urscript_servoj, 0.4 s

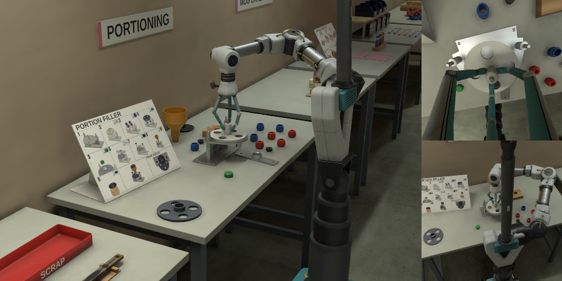R joints 116 34 -106 99 -73 84 12, 502 -73 137, -1 -1 -100, -65 -76 1, 23, tips 0 -18 199, 15 9 199, -15 9 199. Torso joints 298. Base. Camera -580 1940 900, 47 -81 -34, -87 -50 0
servoj([2.0242, 0.5971, -1.8588, 1.7242, -1.2812, 1.4741, 0.2013])
rq_move(222)
set_thumb([0.000, -0.018, 0.199])
set_index([0.015, 0.009, 0.199])
set_middle([-0.015, 0.009, 0.199])
set_torso([0.298])
set_base([0.000, 0.000, 0.0000])

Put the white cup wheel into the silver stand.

servoj([2.0240, 0.5969, -1.8588, 1.7253, -1.2809, 1.4749, 0.2027])
rq_move(207)
set_thumb([0.000, -0.024, 0.199])
set_index([0.021, 0.012, 0.200])
set_middle([-0.020, 0.012, 0.199])
